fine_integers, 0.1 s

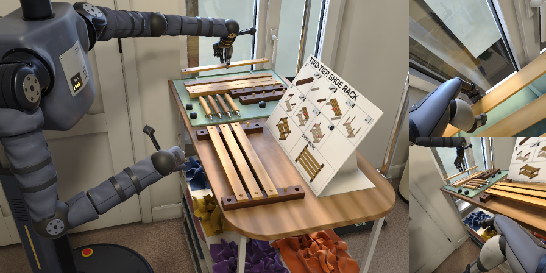R 311 87 10, -57 47 -68, 66 75 -4, 96, tips 15 -12 123, 21 106 124, 4 106 125, -13 107 122, -28 104 102. L 469 748 75, 0 0 -100, 36 -93 0, 28, tips 15 -25 124, 24 -69 125, 6 -69 125, -10 -42 57, -22 -41 52. Base. Camera 587 -968 806, -10 83 -55, 99 12 -1
31109,8750,1026,-8452,-21757,-3197,9600,1496,-1207,12305,2110,10566,12424,396,10633,12532,-1253,10669,12162,-2815,10436,10223,46882,74775,7464,-30890,-5710,-45,2812,1531,-2547,12430,2377,-6861,12511,593,-6856,12517,-1016,-4162,5690,-2157,-4108,5171,0,0,0

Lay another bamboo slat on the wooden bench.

31082,8715,1043,-8449,-21760,-3204,9600,1492,-1200,12307,2112,10562,12425,393,10631,12533,-1256,10666,12164,-2816,10434,10224,46820,71897,9064,-31127,-4273,-46,1353,1598,-3341,12262,2281,-6552,12469,655,-6392,12340,-1042,-4185,5672,-2136,-4156,5114,-27,0,1
